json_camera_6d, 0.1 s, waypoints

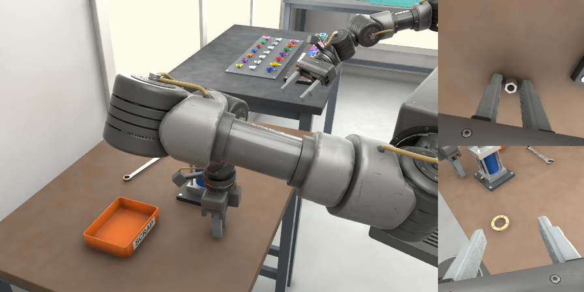R 219 -154 1204, -69 70 -18, -60 -42 68, 66. L 1 181 931, 0 85 53, 26 -51 82, 24. Base. Camera 658, 0 -85 -53
{"right": {"position": [0.219, -0.154, 1.204], "rotation": [-0.403, -0.578, -0.709, -0.597, -0.421, 0.683], "gripper": 0.066}, "left": {"position": [0.001, 0.181, 0.931], "rotation": [-0.964, -0.140, 0.224, 0.264, -0.508, 0.820], "gripper": 0.024}, "base": [0.000, 0.000, 0.000]}

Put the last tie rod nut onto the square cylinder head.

{"right": {"position": [0.218, -0.154, 1.204], "rotation": [-0.398, -0.571, -0.718, -0.604, -0.426, 0.673], "gripper": 0.066}, "left": {"position": [0.001, 0.181, 0.931], "rotation": [-0.963, -0.143, 0.228, 0.269, -0.508, 0.819], "gripper": 0.000}, "base": [0.000, 0.000, 0.000]}
